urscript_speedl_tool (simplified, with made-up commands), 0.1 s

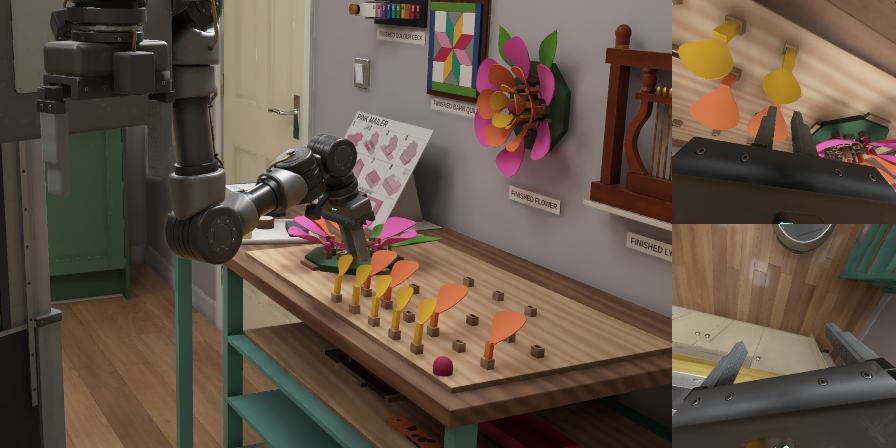R -206 172 907, 0 100 0, 59 0 81, 110. L 54 494 1841, 27 94 20, -59 0 81, 22. Base. Camera 1432, 1 23 97, 100 -2 0

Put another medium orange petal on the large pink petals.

right: speedl(in_tool([0.000, 0.000, 0.000, 0.00, 0.00, 0.00]), a=5)
right: rq_move(0)
left: speedl(in_tool([0.014, -0.023, 0.065, 0.14, 0.18, 0.42]), a=5)
left: rq_move(205)
set_base([0.000, 0.000, 0.00])
